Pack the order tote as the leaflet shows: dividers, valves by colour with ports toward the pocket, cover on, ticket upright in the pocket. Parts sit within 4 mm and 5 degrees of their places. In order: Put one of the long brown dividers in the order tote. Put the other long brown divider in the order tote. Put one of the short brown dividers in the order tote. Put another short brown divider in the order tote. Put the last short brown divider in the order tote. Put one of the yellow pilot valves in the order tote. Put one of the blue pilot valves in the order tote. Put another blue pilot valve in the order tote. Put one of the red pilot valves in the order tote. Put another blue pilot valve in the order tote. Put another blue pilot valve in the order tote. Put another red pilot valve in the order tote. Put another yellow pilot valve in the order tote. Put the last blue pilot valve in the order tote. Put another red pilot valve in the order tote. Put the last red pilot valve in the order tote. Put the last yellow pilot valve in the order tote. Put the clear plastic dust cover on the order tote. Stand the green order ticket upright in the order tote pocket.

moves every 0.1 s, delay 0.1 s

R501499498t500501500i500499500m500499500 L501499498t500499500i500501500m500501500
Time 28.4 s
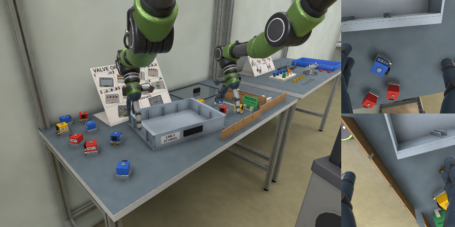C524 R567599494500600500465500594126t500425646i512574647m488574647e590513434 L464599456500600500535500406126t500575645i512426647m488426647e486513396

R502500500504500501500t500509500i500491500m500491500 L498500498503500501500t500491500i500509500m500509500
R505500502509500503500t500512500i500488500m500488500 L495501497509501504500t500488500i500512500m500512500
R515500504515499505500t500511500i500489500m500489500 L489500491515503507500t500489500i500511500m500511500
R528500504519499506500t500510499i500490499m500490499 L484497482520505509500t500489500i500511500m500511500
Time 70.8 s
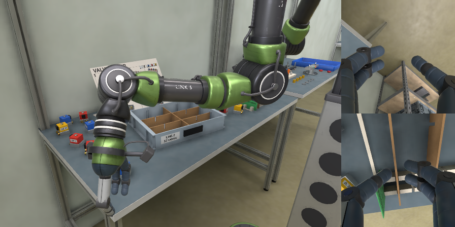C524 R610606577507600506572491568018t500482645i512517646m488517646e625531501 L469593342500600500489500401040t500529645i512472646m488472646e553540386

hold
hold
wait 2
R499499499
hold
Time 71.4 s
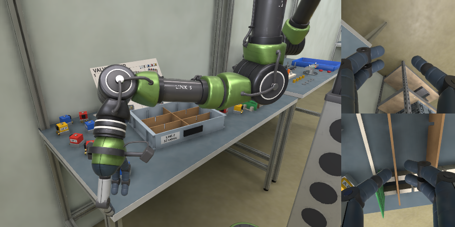C524 R610605577507600506572491568018t500482645i512517646m488517646e625531501 L469593342500600500489500401040t500529645i512472646m488472646e553540386

hold
hold
R501505497
R501512496
R501518496
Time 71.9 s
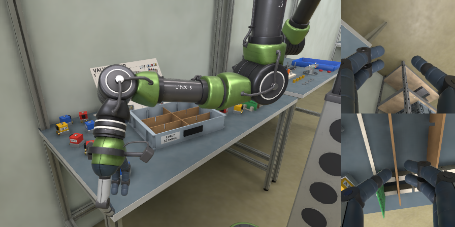C524 R610606576507600506572490568018t500482645i512517646m488517646e625531501 L469593342500600500489500401040t500529645i512472646m488472646e553540386

R501520498
R500520499
R500520499
R500517499
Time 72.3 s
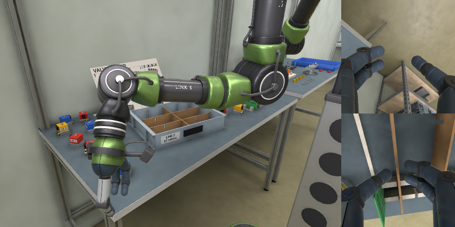C524 R610613576507600506572491568018t500482645i512517646m488517646e625530503 L469593342500600500489500401040t500529645i512472646m488472646e553540386

R501513499
R501507499
hold
hold
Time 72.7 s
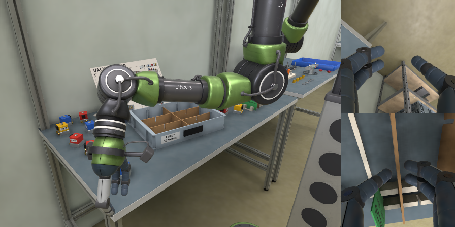C524 R610618576507600506572491568018t500482645i512517646m488517646e625529504 L469593342500600500489500401040t500529645i512472646m488472646e553540386

hold
Rt500505500i500496500m500496500
hold
Ri500496500
Rt500505500i500495500m500496500
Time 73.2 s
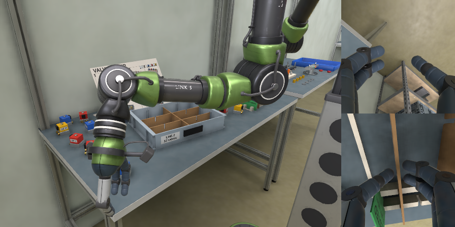C524 R610618576507600506572491568010t500486645i512514646m488514646e625529504 L469593342500600500489500401040t500529645i512472646m488472646e553540386

Rt500505500m500496500
Rt500505500i500495500m500496500
Rt500505500i500495500m500496500
Rt500502500i500495500m500496500
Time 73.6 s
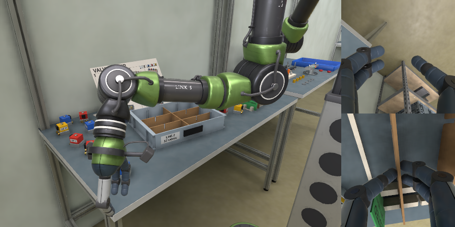C524 R610618576507600506572491568002t500491646i512510647m488510646e625529504 L469593342500600500489500401040t500529645i512472646m488472646e553540386

Rt500501500i500499500m500500501
Rt500510495i500492496m500493497
Rt500520489i500485493m500486493
Rt500527483i500479489m500480489
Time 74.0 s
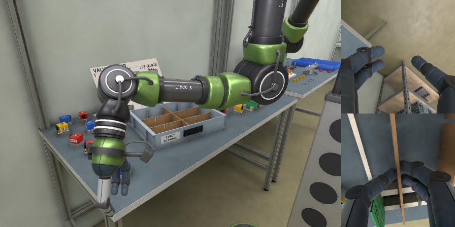C524 R610618576507600506572491568000t500492645i512508647m488509646e625529504 L469593342500600500489500401040t500529645i512472646m488472646e553540386

R500492499t500525484
R500480499t500524485
R498462498i500479489
R495445495
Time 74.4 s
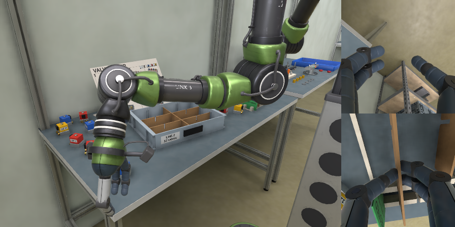C524 R609612576507600506572490568000t500494644i512508646m488508646e625530501 L469593342500600500489500401040t500529645i512472646m488472646e553540386

R484444486500501500500
R467458473
R452477461500502500500
R443490455500503500500
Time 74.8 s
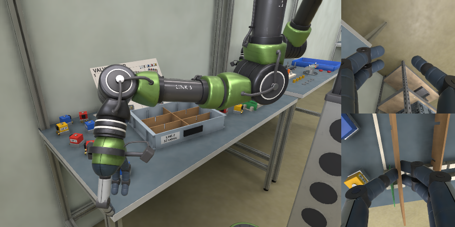C524 R600597569507600507573490567000t500494644i512508646m488508646e623534492 L470593342500600500489500401040t500529645i512472646m488472646e553540386

R440497452
R439500452499503501500
R440501451499503501500
R440501452499504501500
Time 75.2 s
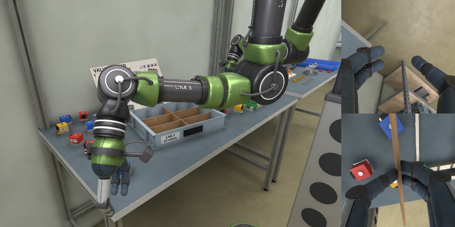C524 R579596553508599506576490565000t500494644i512508646m488508646e620537480 L469593341500600500489500401040t500529645i512472646m488472646e553540386

R440501452500504501500
R440501452500504501500
R440500452500504501500
R440500452500504501500
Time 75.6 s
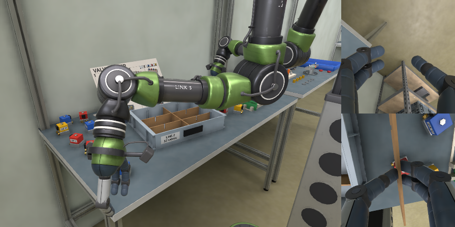C524 R558597537508599506579490561000t500494644i512508646m488508646e618538474 L469593341500600500489500401040t500529645i512472646m488472646e553540386

R439501452500504501500
R439501452499504501500t500523487m500480490
R440501453499503501500
R440501453500503501500
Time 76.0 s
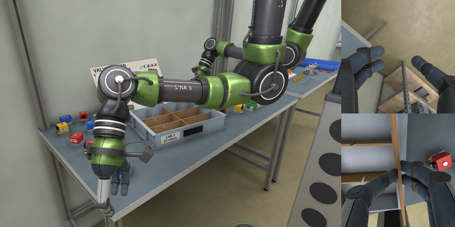C524 R537597520509599505581490557000t500494644i512508646m488508646e613538473 L469593341500600500489500401040t500529645i512472646m488472646e553540386

R439500453500503501500
R439500452500504501500
R439500453
R440501453500503501500
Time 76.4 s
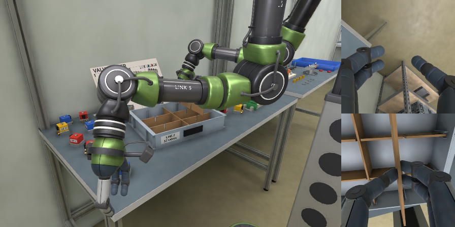C524 R512598502509599505584489554000t500494644i512508646m488508646e602535473 L469593341500600500489500401040t500529645i512472646m488472646e553540386

R442500454500503501500
R445500456
R452499462500502501500
R463499470
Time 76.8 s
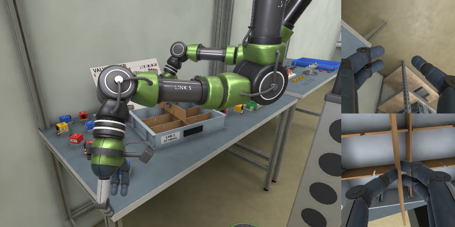C524 R495598489509599505585489552000t500494644i512508646m488508646e588530471 L469593341500600500489500401040t500529645i512472646m488472646e553540386

R476499480499501501500
R488499490
hold
hold
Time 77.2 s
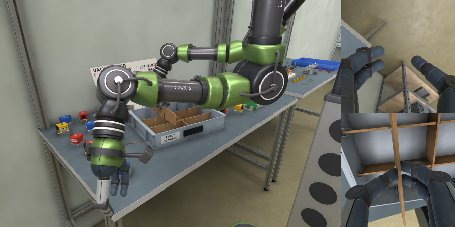C524 R489598484509599504586490551000t500494644i512508646m488508646e582527471 L469593341500600500489500401040t500529645i512472646m488472646e554540386

R502499501500500501500
hold
hold
R501501499503500499500
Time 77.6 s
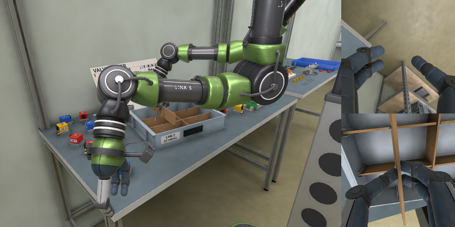C524 R489598484508600504586491551000t500494644i512508646m488508646e582527471 L469593341500600500489500401040t500529645i512472646m488472646e553540386

R500503498505501498500
R500506497505501499500
R501507498
R503507498501500500500
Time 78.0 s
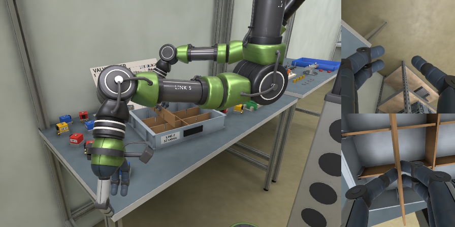C524 R489600484510599509586487550000t500494644i512508646m488508646e582527470 L469593341500600500489500401040t500529645i512472646m488472646e553540386

R503505499
R502505499
R501505499t500522487i500478488m500480489
R501509500499500499500
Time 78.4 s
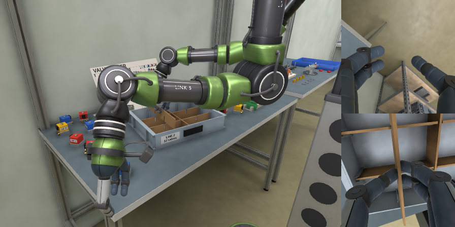C524 R489602484510599509586487550000t500493644i512508646m488508646e581527470 L469593341500600500489500401040t500529645i512472646m488472646e553540386

R501512501
R501517502499500499500
R501521501499500500500
R501523501
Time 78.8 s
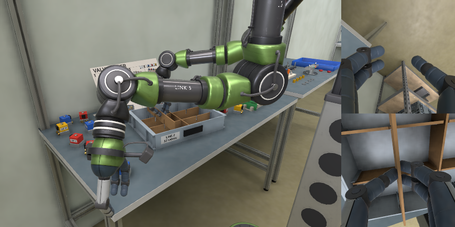C524 R489608484511599508586486550000t500493644i512508646m488508646e578525471 L469593341500600500489500401040t500529645i512472646m488472646e553540386

R501524500
R501521500
R501518500
R502513500
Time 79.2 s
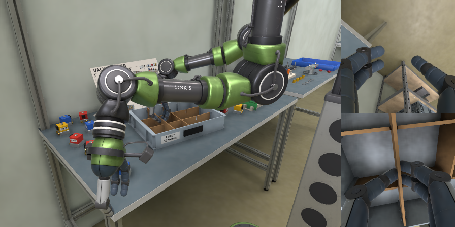C524 R489616484512599508586486550000t500493644i512508646m488508646e574522472 L469593341500600500489500401040t500529645i512472646m488472646e553540386

R501508500
R502504500
hold
hold
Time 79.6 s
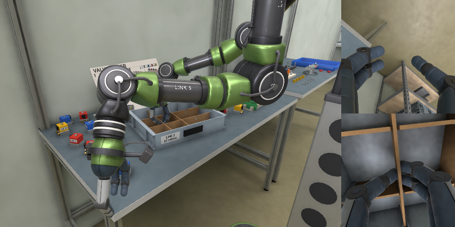C524 R489618484511599508586486550000t500493644i512508646m488508646e573521472 L469593341500600500489500401040t500529645i512472646m488472646e554540386

Rt500517491i500483491m500484492
Rt500506498i500494498m500494498
R501498500t500499500i500501500m500501500
R501496500t500498500i500502500m500502500
R502485501500499500500t500497500i500503500m500503500
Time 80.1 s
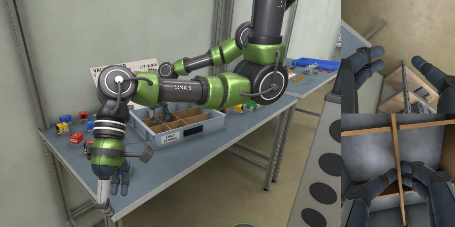C524 R488618484511599508586486550002t500491645i512510647m488510646e573521472 L469593341500600500489500401040t500529645i512472646m488472646e553540386

R504473505499496500500t500496500i500504500m500504500
R511466521498488500500t500492500i500507500m500507500
R519467540497479499500i500505500m500505500
R528477557496472499500i500504500
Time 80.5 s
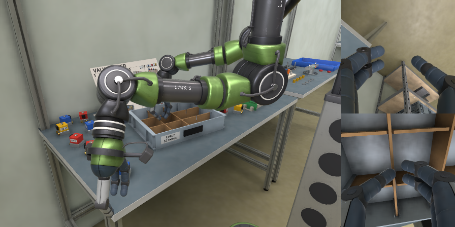C524 R491608490510599508579487560014t500485645i512515647m488515646e579525474 L469593341500600500489500401040t500529645i512472646m488472646e554540386

R533488566495467499500
R538496569495464499500
R540499569494461500500
R543499567494458500500t500499501
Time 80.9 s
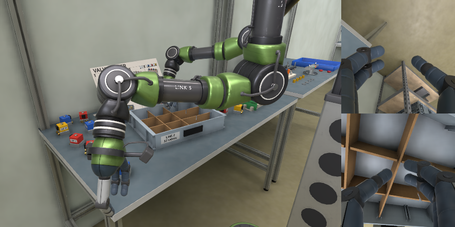C524 R503605513508599506548491587017t500483645i512517647m488516646e580523486 L469593341500600500489500401040t500529645i512472646m488472646e553540386

R546499565495456500500
R550499562495455500500
R554499559496454500500
R558499555496452500500
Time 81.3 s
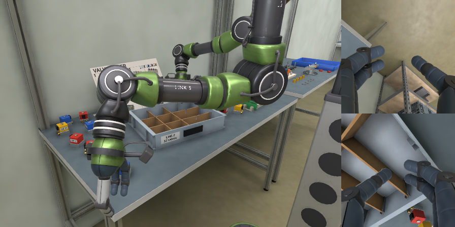C524 R519606535504600503497497600018t500482646i512517647m488516646e578514500 L469593341500600500489500401040t500529645i512472646m488472646e553540386

R561499552497451501500
R561498552499450502500
R560499553500449502500
R560499553499449501500
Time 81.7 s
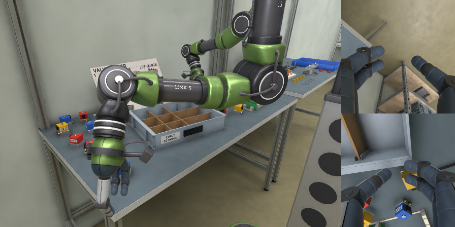C524 R539606553499600502442498581018t500482646i512517647m488516646e583513509 L469593341500600500489500401040t500529645i512472646m488472646e553540386

R562499551498449499500
R563499550498450499500
R563499549498450500500
R566499546499452501500
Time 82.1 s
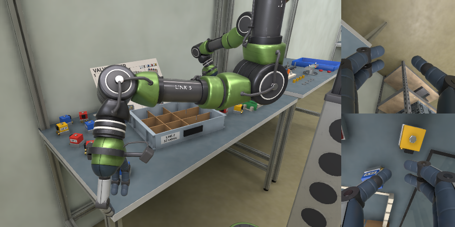C524 R560606570497600497406498535018t500482646i512517647m488516646e591513513 L469593341500600500489500401040t500529645i512472646m488472646e553540386

R568499543500453502500
R572500538501455503500
R573500536502456503500
R574500533502458503500
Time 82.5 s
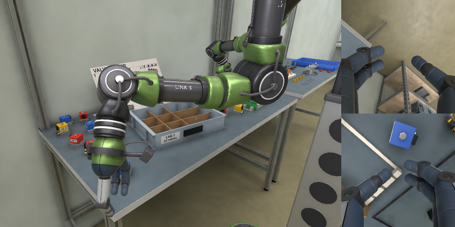C524 R587606585495600494403493476018t500482646i512517647m488516646e605522510 L469593341500600500489500401040t500529645i512472646m488472646e553540386

R574499531502461503500
R572499527502466503500
R567499523503470503500
R555499517503477502500
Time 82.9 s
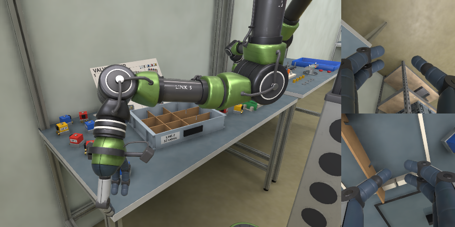C524 R608606593493599492418490443018t500482646i512517647m488516646e617527506 L469593342500600500489500401040t500529645i512472646m488472646e553540386

R541500511502484502500
R524499507502491501500
hold
R503499500
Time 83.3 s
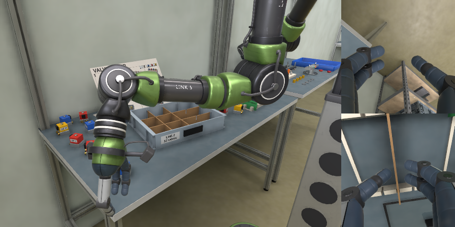C524 R619606597493599493427490432018t500482646i512517647m488516646e622528505 L470593342500600500489500401040t500529645i512472646m488472646e553540386

R501499499
hold
hold
R501505498
R502512497
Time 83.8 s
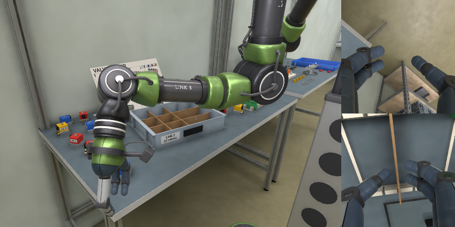C524 R619606597493600493428490432018t500482646i512517647m488516646e622528505 L469593342500600500489500401040t500529645i512472646m488472646e553540386

R502524497
R501531498
R500528499
R500519500
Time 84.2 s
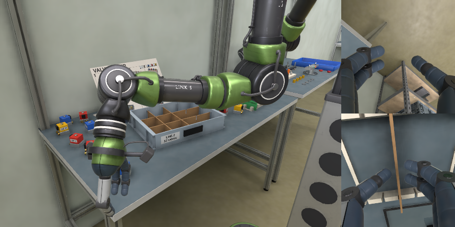C524 R620614596493600493427490432018t500482646i512517647m488516646e622526508 L469593342500600500489500401040t500529645i512472646m488472646e553540386

hold
R501503499
hold
hold
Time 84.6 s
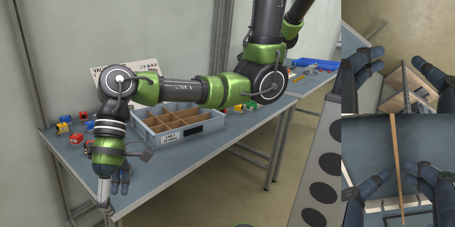C524 R620618596493600493428490432018t500482646i512517647m488516646e622526509 L469593342500600500489500401040t500529645i512472646m488472646e553540386

hold
R500499499t500506500i500495500m500496501
hold
Rt500506500i500495500m500495500
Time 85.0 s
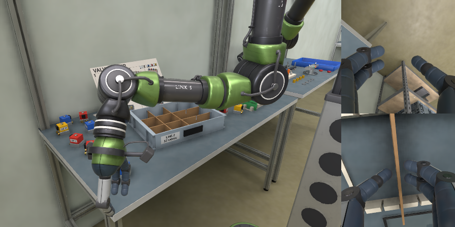C524 R620618596493600493428490432012t500485646i512514647m488514647e622526509 L469593342500600500489500401040t500529645i512472646m488472646e553540386

Rt500506500i500495500m500494500
Rt500506500i500495500m500494500
Rt500506500i500495500m500494500
Rt500503500i500494500m500494500
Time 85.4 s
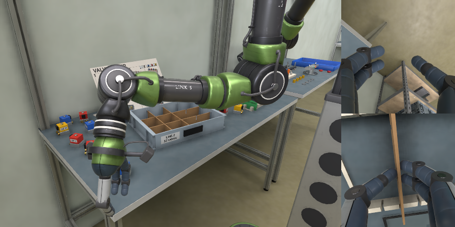C524 R620618596493600493428490432001t500491646i512510647m488509648e622526509 L469593342500600500489500401040t500529645i512472646m488472646e553540386

Rt500506497i500496498m500495498
Rt500516491i500489494m500487493
Rt500525484i500482490m500481489
R501492499t500527483i500480489m500479488
